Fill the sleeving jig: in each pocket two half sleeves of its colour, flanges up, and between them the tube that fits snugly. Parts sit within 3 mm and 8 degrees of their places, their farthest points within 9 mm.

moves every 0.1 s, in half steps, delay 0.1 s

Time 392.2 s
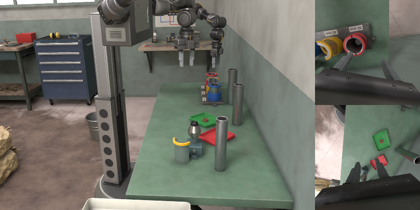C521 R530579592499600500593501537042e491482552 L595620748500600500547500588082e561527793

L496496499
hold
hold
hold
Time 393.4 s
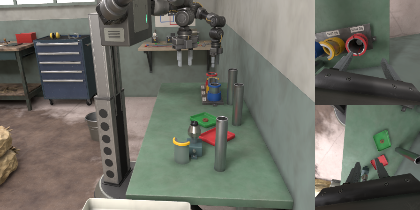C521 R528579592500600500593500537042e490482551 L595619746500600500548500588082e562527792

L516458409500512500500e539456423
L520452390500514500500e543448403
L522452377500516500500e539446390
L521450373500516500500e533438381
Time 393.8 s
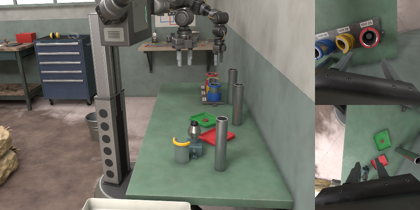C521 R527579592500600500593500537042e490482551 L597611730500600500555500584082e569519778

L519448374500516500500e522448377
L519448376500514500500e514458379
L517462372500512500500
L515470366500508500500
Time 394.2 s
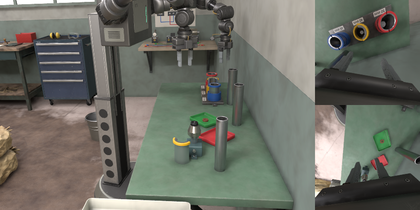C521 R527580592500600500593500537042e490483552 L602602706500600500563500578082e574510754

L509492367500506500500
L509502374500504500500
L506508391500504500500
L503508407
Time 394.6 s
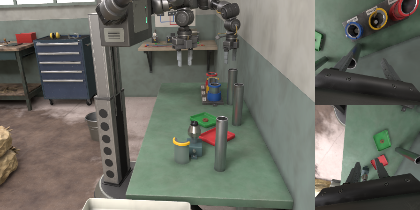C521 R528579592500600500593500537042e490482552 L604599680500600500567500575082e572510728

L503510434500502498500
L503510454
L501510475
L500508490
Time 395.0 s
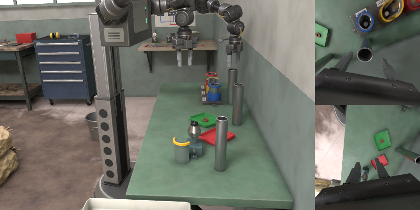C521 R527579591500600500593500537042e490482552 L605600665500600501568500573082e567513710

L502504498
hold
hold
hold
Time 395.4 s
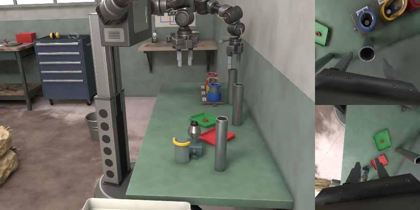C521 R528579592500600500593500537042e490482552 L605601664500600500568499573082e567514708

L498508502
L496516503
L496528503
L500532502500502500500
L500532500
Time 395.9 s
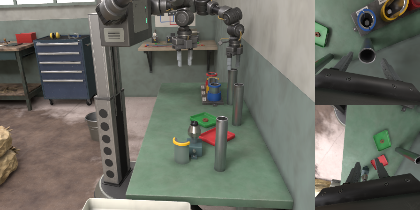C521 R527579592500600500593500537042e490482551 L605604664500600500568500573082e567516709

L500526500
L500516500
hold
hold
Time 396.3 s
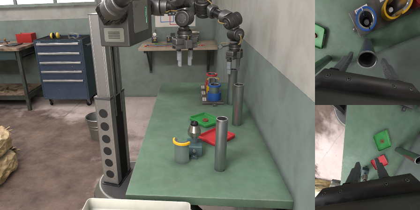C521 R527579592500600500593500537042e490482551 L605609664500600501569499573082e566520707

hold
L500508500
L500518500e495506497
L500528500
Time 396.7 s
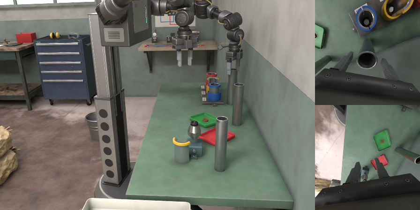C521 R527579592500600500593500537042e490482551 L605611664500600500569499573082e566520707

L500528500
L500524500
L500512500498500500460
L500504500498500500460
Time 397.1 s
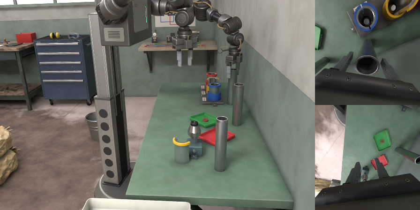C521 R527579592500600500593500537042e491482551 L605616664500600500569500573082e565523706

L500500500500500500460
hold
L498498500500500500460
L500498502500498500460
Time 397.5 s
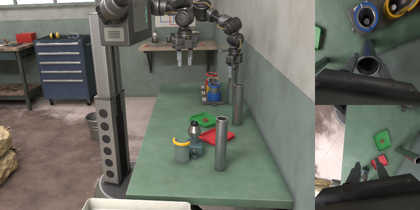C521 R527579592500600500593500537042e491482551 L605616664500600500569500573053e565524706

L500498502500500500490
L500488502500500500490
L500476502500500500490
L501456504
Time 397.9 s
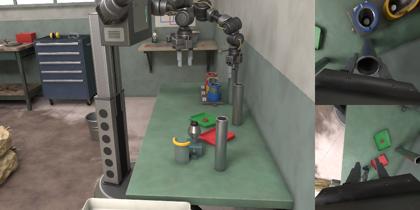C521 R528579592500600500593500537042e491482551 L605616664500600500568500573053e566524706

L500440510
L501424533
L501420557
L503418585e529434600
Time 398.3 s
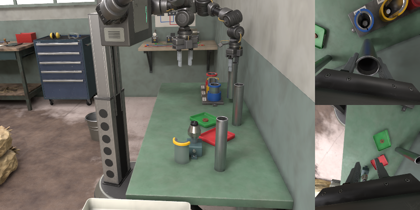C521 R528579591500600500593500537042e491482551 L605605668500600500568500573053e568517711

L504420601e522424608
L503420612e514420616
L497422615e506430619
L487428615e497438623
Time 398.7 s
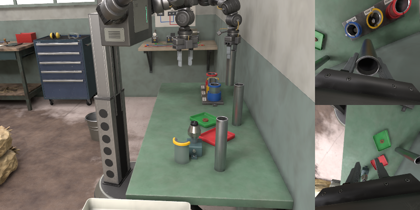C521 R528579592500600500593500537042e490482551 L606590688500600500568500573053e572503732

L477436617e487436623
L466458621e480450622
L456476623e475470628
L449494619e472490624
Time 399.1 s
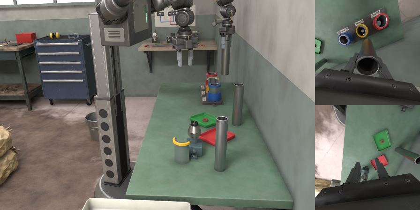C521 R528579592500600500593500537042e490482551 L602581710500600500568500573053e571492756

L447502611e470502614
L454506593e471506596
L461508577e471508579
L469510555e478508553
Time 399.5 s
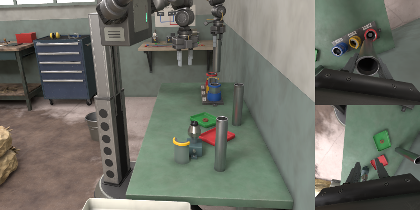C521 R528579592500600500593500537042e491482551 L592582731500600500568500573053e565492779

L477508539e483508538
L488504519e492506520
L493500507e497504507
Le500500500
